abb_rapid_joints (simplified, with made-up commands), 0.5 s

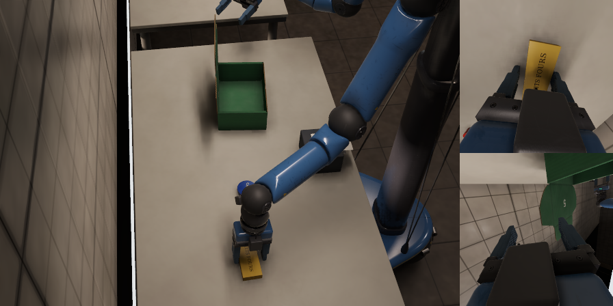R joints 37 7 89 75 -90 96, 532 -286 1079, 60 76 -26, -79 62 0, 88. L joints 40 28 59 -3 -81 60, 488 570 918, 5 10 -99, 98 16 7, 66. Torso joints 834. Base. Camera 544 1410 2299, 0 -66 -75, -100 1 0
T_ROB_R: MoveAbsJ [37.0,6.7,88.9,75.0,-90.2,95.8], v10, fine, tool0;
T_ROB_R: g_MoveTo 87.9;
T_ROB_L: MoveAbsJ [40.0,27.7,59.1,-2.6,-80.7,59.8], v10, fine, tool0;
T_ROB_L: g_MoveTo 66.0;
Set_torso [834.4];
Set_base [0.0,0.0,0.0];

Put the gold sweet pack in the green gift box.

T_ROB_L: MoveAbsJ [40.0,27.8,59.0,-2.6,-80.8,59.9], v10, fine, tool0;
T_ROB_L: g_MoveTo 60.0;
Set_base [0.0,-0.1,0.0];
